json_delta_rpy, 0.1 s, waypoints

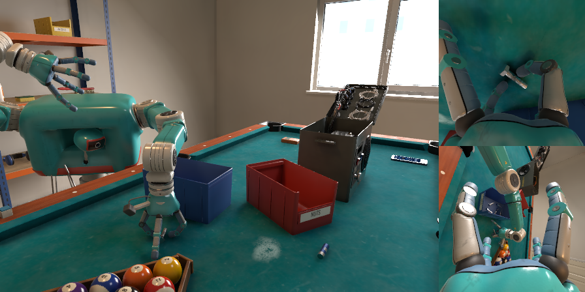R 448 116 375, -19 87 -45, 88 36 31, 126, tips 0 -73 123, 72 0 123, 0 72 123, -72 0 123. L 662 322 5, 0 -1 -100, -19 -98 1, 25, tips 0 19 111, 96 0 108, 0 -19 111, -96 0 109. Camera 1338 349 433, -95 17 -27, 17 99 0

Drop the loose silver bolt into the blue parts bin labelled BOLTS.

{"right": {"position": {"x": 0.0, "y": 0.1, "z": -0.7}, "rotation": {"roll": 0.1, "pitch": -0.1, "yaw": 0.0}}, "left": {"position": {"x": 0.0, "y": 0.4, "z": -5.2}, "rotation": {"roll": 0.0, "pitch": 0.1, "yaw": 0.7}, "thumb": {"thumb_x": 0.0, "thumb_y": 0.1, "thumb_z": 0.0}, "index": {"index_x": 0.2, "index_y": 0.0, "index_z": 0.4}, "middle": {"middle_x": 0.0, "middle_y": -0.3, "middle_z": 0.7}, "ring": {"ring_x": 0.2, "ring_y": 0.0, "ring_z": 0.4}}}
